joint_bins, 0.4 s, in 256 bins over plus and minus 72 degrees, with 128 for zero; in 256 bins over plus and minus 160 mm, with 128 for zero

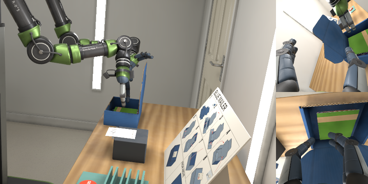R joints -26 21 81 -39 -108 -73, 573 -59 105, 13 5 -99, -3 100 4, 36, tips 0 -28 147, 12 24 148, -12 26 148. L joints 18 16 80 55 -107 -50, 610 156 215, 46 -88 -7, -54 -21 -82, 126, tips 0 74 145, 12 -75 146, -12 -74 146. Torso joints 697. Base. Camera 722 -1307 503, -7 96 -27, 99 10 9

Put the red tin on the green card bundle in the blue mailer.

152 127 133 130 130 105 137 128 124 128 128 133 128 128 133 128 128 128 128 128 128 128 194 128 116 128 128 139 128 128 140 128 128 128 128 128
